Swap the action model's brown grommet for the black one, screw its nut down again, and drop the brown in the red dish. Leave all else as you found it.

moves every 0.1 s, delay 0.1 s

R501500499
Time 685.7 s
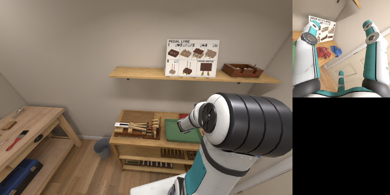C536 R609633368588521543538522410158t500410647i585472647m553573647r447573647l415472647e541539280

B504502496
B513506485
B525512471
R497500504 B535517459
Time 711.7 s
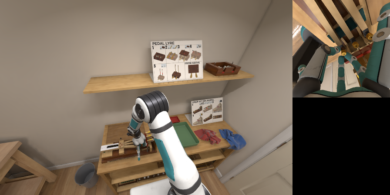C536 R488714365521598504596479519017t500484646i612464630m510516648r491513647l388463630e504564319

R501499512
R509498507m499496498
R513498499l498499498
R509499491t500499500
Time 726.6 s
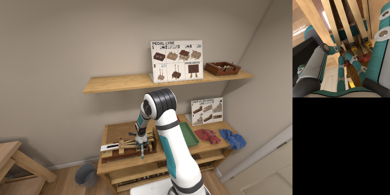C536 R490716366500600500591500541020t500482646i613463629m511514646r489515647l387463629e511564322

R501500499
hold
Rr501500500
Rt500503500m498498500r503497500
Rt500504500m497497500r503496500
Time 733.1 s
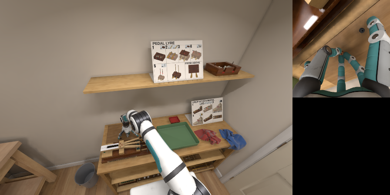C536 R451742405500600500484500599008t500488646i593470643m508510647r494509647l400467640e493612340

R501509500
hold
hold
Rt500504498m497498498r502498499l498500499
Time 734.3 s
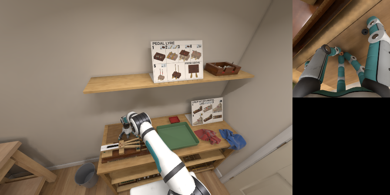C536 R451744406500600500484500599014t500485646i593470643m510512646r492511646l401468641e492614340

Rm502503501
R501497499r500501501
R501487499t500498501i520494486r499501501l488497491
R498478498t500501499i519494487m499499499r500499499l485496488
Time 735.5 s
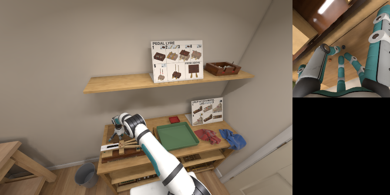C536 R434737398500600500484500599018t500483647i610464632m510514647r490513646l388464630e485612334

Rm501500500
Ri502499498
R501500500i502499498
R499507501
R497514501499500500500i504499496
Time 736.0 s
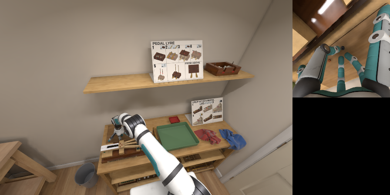C536 R434738398500600501484499599019t500482647i610464632m510514647r490514646l388464629e484614335

R498516500
R500513500
hold
R501501499i503499497
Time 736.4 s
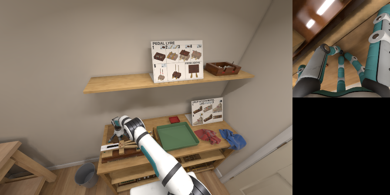C536 R433744399500600499484501599019t500483647i610464632m510514646r490514646l388464629e484620335

hold
hold
Rt500504500m498498500r502498500
Rt500505500m497496500r503496500
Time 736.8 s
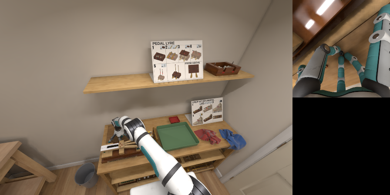C536 R432744399500600499484501599018t500484647i610464632m510514646r490514646l388464629e484620335

Rt500505500
Rt500505500m497496500r503496500
R502500499t500501500m497496500r501500500
Rt500502499m499499499r501499499
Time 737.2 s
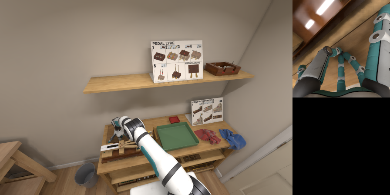C536 R432744399500600500484500599010t500488648i610464632m508510647r492511647l388464629e484620335

Rt500505496i501500499m498497497r503496497l502501502
Rt500507496i497501502m497497497r503495497l506502505
Ri495501504
Ri496501503l506502505
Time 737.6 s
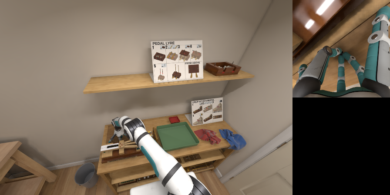C536 R432744399500600500484500599008t500489646i605466636m507510646r493511646l392465633e484620335

R501499499i498500501l506502505
R501497499l506502504
R501495499i501500499l506502504
R501492499l507502504
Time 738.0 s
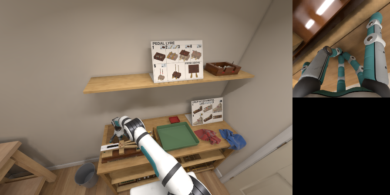C536 R432744399500600500484501599008t500489646i599468641m507510646r492511647l399468639e484620335

R502489499r503495497l506502504
R502488499
R501489499l503501502
R501490499
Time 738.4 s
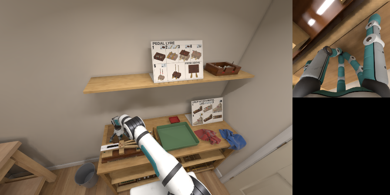C536 R433740399500600500484500599008t500489646i598468641m507510646r492511647l405469642e484616335

R501492499
hold
hold
hold
R502483499501500501500
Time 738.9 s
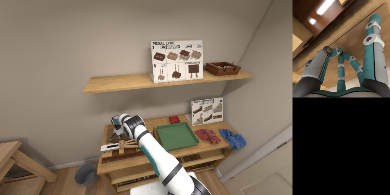C536 R433738399500600500484500599008t500489646i598468641m507510646r492511647l406470643e484615334

R503467499502501502500
R505457499505504504500
R508459497507507506500
R509463496510509509500
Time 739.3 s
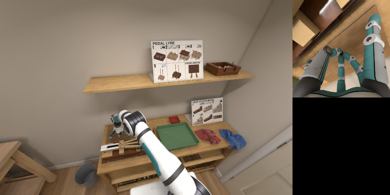C536 R434725399496600505488495599008t500489646i598468641m507510646r492511646l406470643e488597331

R510468496511511510500
R511471496511511511500
R512473497510510512500t500505498m496497498l501500500
R513475496510510512500
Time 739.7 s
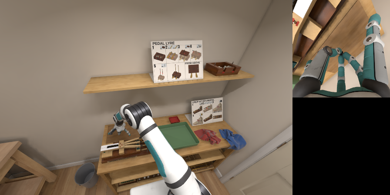C536 R437712398483596522506478597008t500489646i598468641m507510646r492511646l406470643e494578325

R514477496510510512500
R515479495510510512500
R517480495510510512500
R518482495510510513500
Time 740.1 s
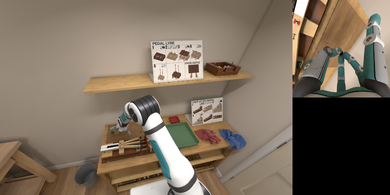C536 R442702397471587539525467591008t500489647i598468641m507510646r492511646l407470643e500567319

R520484494510509514500
R522486493510509514500
R524487493509510513500
R529489491505512512500
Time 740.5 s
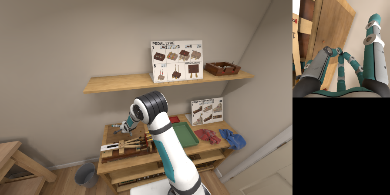C536 R450695395461573556545462581008t500489647i598468642m507510646r492511646l407470643e505561316

R534490488499513511500
R534492487493513506500
R531494487488512502500
R526497487485510499500
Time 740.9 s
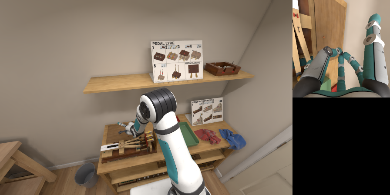C536 R463692390463571560563471572008t500489647i598468641m507510646r492511646l407470643e512556312

R523499487484509497500
R521501486484509496500
R521501486484510496500
R520502485483510496500
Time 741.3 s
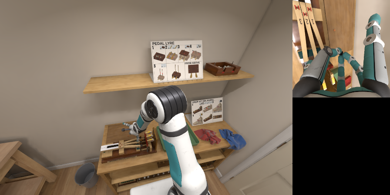C536 R473692384474585546572485567008t500489647i598468642m507510646r492511646l407470643e516552308

R519503484483510496500
R518505483484509495500
R518507484485510495500
R516508484485510495500
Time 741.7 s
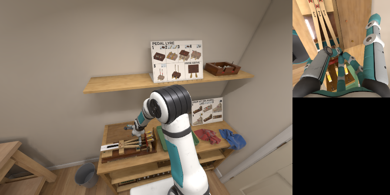C536 R481694377486595528581495559008t500489647i598468642m507510646r492511646l407470643e517552308

R515510484485510495500
R513512485486510494500
R511515486487509495500
R509520487490507496500
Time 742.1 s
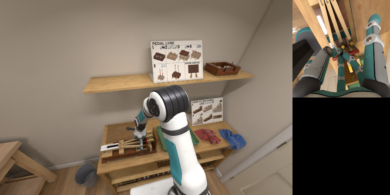C536 R487700370496600509589500546008t500489647i598468642m507510646r492511646l407470643e516555313

R509523489493504497500
R506521493497502498500
R504516496
R502509497
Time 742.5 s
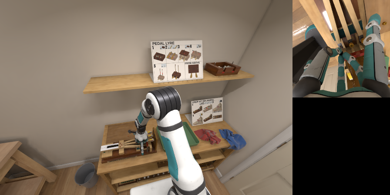C536 R490709366500600500591500541008t500489647i598468642m507510646r492511646l407470643e513560318

hold
hold
hold
R501500500
R501501499
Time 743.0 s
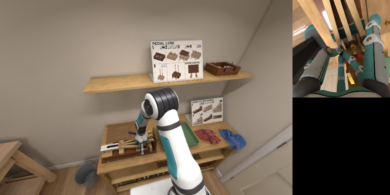C536 R490711366500600500591500541008t500489647i598468642m507510646r492511646l407470643e513560319

R501502499
R501502499
R501503499
R501503499
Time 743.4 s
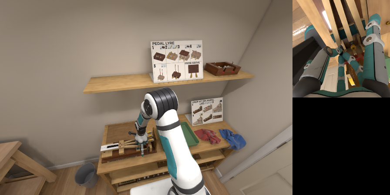C536 R490712366500600500591500541008t500489647i598468642m507510646r492511646l407470643e512561320

R501504500
R501504500
R501505499
R501505499
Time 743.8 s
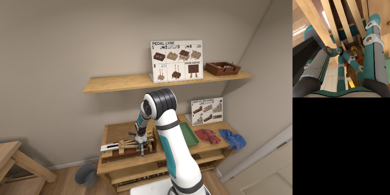C536 R489714366500600500591500541008t500489647i598468642m507510646r492511646l407470643e512563321

R501504499
R501502499t499506497m498497498r503494497
R501501499
hold
